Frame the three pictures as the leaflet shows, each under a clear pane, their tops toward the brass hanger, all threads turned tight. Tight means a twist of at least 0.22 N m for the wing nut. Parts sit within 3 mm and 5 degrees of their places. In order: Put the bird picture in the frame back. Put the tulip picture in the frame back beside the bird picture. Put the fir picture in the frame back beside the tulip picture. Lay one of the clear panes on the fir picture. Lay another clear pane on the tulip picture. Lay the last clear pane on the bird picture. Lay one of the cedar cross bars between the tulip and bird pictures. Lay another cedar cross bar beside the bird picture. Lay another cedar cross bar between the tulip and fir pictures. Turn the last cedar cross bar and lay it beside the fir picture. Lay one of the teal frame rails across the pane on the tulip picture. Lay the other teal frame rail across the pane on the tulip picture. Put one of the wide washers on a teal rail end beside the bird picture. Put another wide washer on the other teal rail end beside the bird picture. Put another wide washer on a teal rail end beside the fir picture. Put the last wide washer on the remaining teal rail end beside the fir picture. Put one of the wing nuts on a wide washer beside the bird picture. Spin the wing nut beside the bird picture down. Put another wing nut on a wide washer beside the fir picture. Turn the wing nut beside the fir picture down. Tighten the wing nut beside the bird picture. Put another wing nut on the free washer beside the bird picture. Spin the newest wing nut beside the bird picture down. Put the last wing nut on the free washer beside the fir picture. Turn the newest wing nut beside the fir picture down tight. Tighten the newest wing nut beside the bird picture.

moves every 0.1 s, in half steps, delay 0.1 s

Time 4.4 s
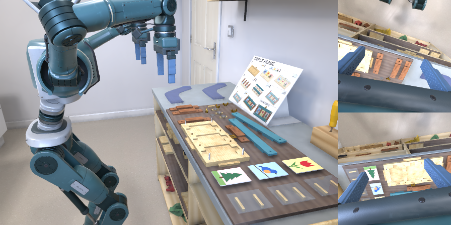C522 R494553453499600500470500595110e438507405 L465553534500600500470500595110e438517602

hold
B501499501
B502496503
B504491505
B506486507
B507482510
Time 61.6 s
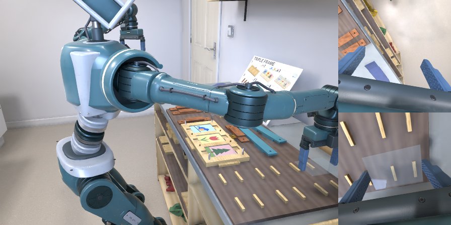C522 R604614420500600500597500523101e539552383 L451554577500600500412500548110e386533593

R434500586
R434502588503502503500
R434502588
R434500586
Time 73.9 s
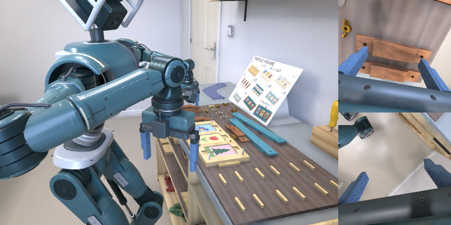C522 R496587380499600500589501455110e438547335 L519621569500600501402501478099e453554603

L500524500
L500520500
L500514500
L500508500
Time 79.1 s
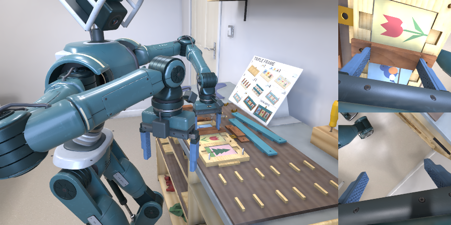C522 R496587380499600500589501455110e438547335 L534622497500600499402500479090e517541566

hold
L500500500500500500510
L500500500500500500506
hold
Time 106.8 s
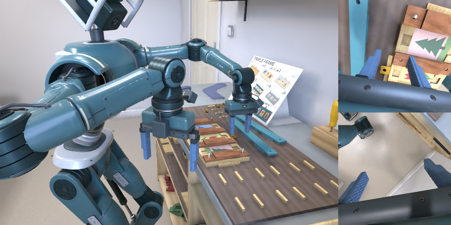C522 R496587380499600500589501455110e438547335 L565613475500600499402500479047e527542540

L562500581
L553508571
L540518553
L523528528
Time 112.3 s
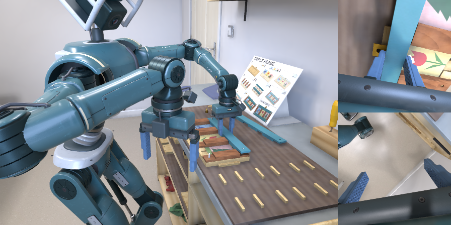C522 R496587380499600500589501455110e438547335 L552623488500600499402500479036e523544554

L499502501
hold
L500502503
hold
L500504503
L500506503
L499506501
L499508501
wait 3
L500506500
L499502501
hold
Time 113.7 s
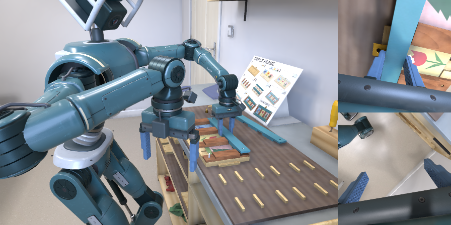C522 R496587380499600500589501455110e438547335 L552623488500600499402500479036e523544554

L500502503
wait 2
L501502501
L501504501
L500504500
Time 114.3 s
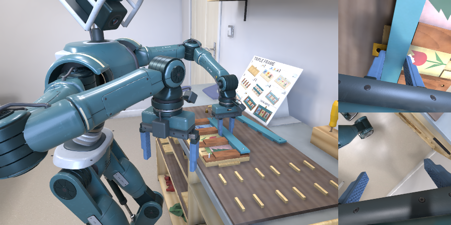C522 R496587380499600500589501455110e438547335 L552623488500600500402500479036e523544554

L500506500
hold
hold
hold
L499500499499500499510
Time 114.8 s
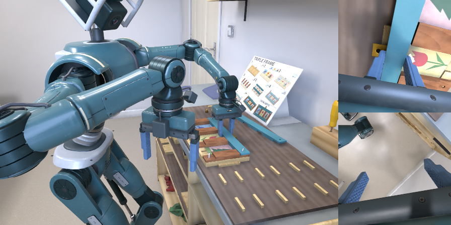C522 R496587380499600500589501455110e438547335 L552624488500600500402500479036e523544553

L499500499499500499508
L500500500
hold
hold
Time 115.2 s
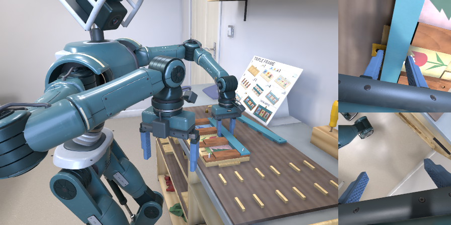C522 R496587380499600500589501455110e438547335 L552624488501600500402501479044e523544554

hold
L500482500
L503464500
L516454509
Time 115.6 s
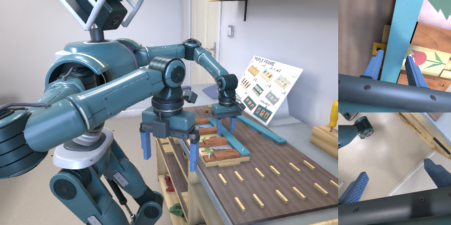C522 R496587380499600500589501455110e438547335 L552620488501600500402501479044e523543554

L533456522500498500503
L559470539499494501500
L579490553499492501500
L590500559501490501500
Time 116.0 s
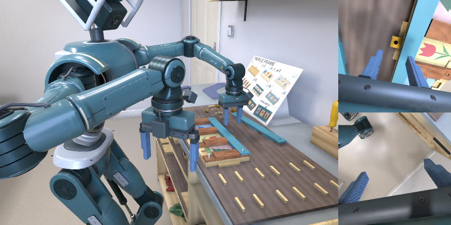C522 R496587380499600500589501455110e438547335 L565613496500600499403500475047e522541556

L593500559500490500500e505508488
L592498557500492500500e510506475
L589500557501492499500
L577508550501494499500
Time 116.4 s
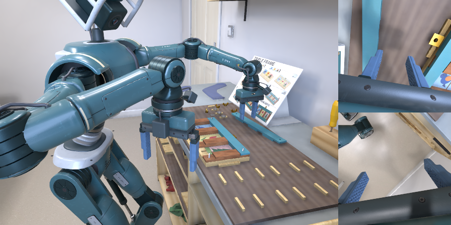C522 R496587380499600500589501455110e438547335 L584614509499600500405499468047e524544551

L559516539500494497500
L533526522
L512532508
L503524500
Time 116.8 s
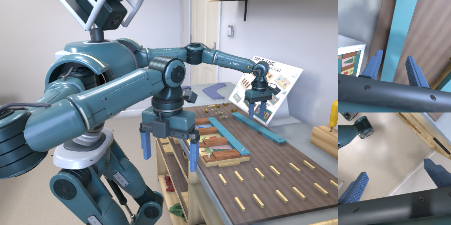C522 R496587380499600500589501455110e438547335 L592619515499600499406499465047e526549546

hold
hold
hold
L500512500
L500524500501500501500
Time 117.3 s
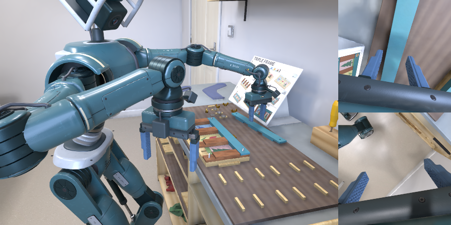C522 R496587380499600500589501455110e438547335 L593620515500600500406500466047e526550546

L499532499
L500532500
L500528500
L500520500
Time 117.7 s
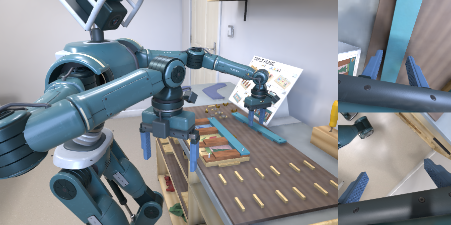C522 R496587380499600500589501455110e438547335 L592627515499600500406499466047e526553544

hold
hold
L500500500500500500480
hold
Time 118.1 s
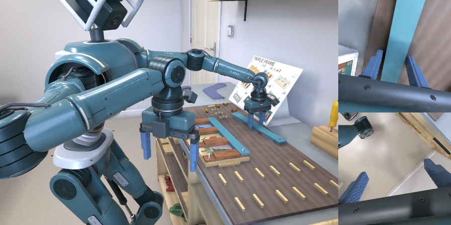C522 R496587380499600500589501455110e438547335 L592629515499600500406499466047e526554544

hold
hold
hold
hold
L500484500
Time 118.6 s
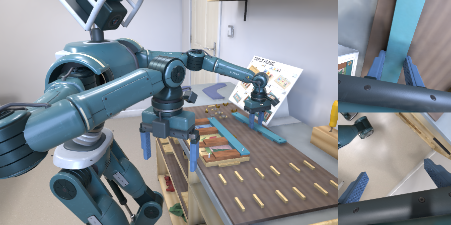C522 R496587380499600500589501455110e438547335 L592629515499600500406499466036e526554544

L499462499
L495436497
L486424494
L461442484500502500500
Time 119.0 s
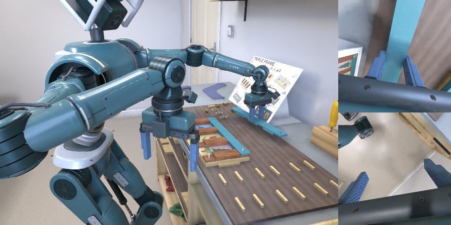C522 R496587380499600500589501455110e438547335 L591617514500600500406500466036e525547547

L432472469499504501500
L412492461500506503500
L402498456
L401502455500504500500e486478529
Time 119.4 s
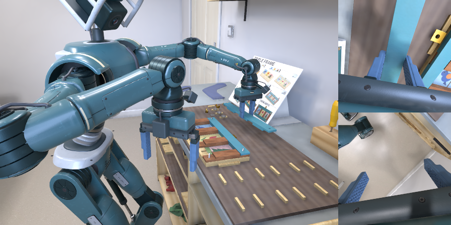C522 R496587380499600500589501455110e438547335 L573613506500600500405500469036e521542558

L401502455499506501500e489482521
L399502453500506503500
L399502453499506501500
L399504453500506500500
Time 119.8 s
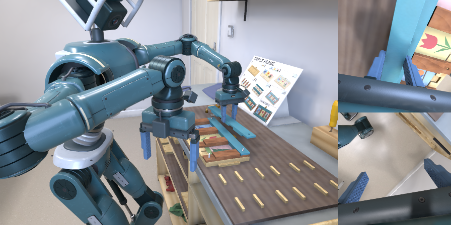C522 R496587380499600500589501455110e438547335 L552613496500600500404500473036e519538561

L401502455500506500500
L399502453
L403502455500504503500
L417506461500506503500e512490471
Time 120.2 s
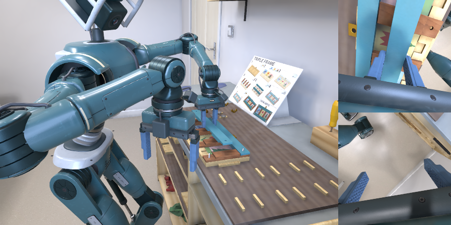C522 R496587380499600500589501455110e438547335 L530613485501600500403501477036e520537558

L435512470500504500500e512496471
L464522484500502500500e510510481
L488528495e506516492
L497520500
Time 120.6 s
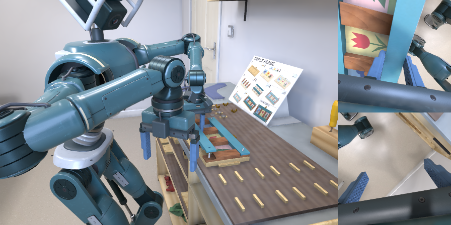C522 R496587380499600500589501455110e438546335 L521617481500600500402500479036e523538553

L500508500
hold
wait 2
L500500500
L499502501
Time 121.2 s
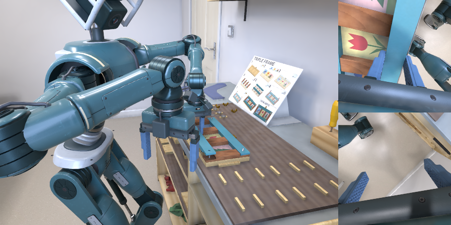C522 R496587380499600500589501455110e438546335 L521618481500600499402500479036e523539553

L499506501
L500506500
L501508499
L501514501
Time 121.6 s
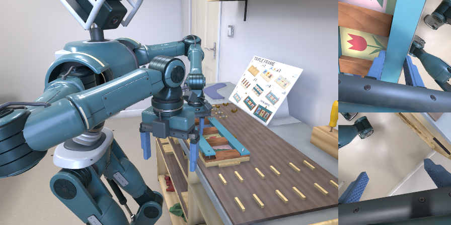C522 R496587380499600500589501455110e438546335 L521619481500600499402500479036e523540553

L501516501
L499518501
L499518501
hold
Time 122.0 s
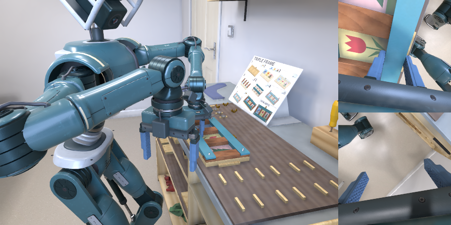C522 R496587380499600500589501455110e438546335 L521623481500600499402500479036e523542553

hold
hold
L500502500501500499510
L500502500501500499508
hold
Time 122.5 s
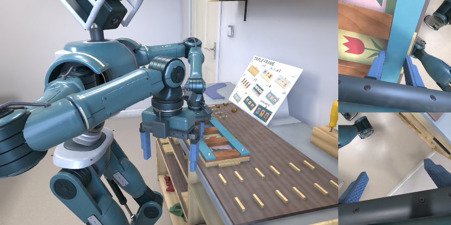C522 R496587380499600500589501455110e438546335 L521623481501600499402501479042e523542553

hold
hold
L500498500
hold
hold
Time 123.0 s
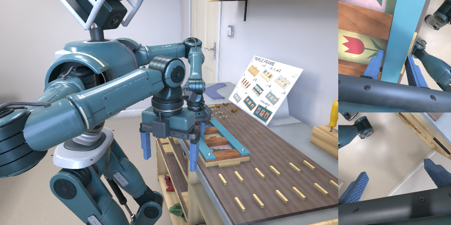C522 R496587380499600500589501455110e438546335 L521623481501600500402501479044e523542552

hold
L500484500
L500464500
L502452509499494501500
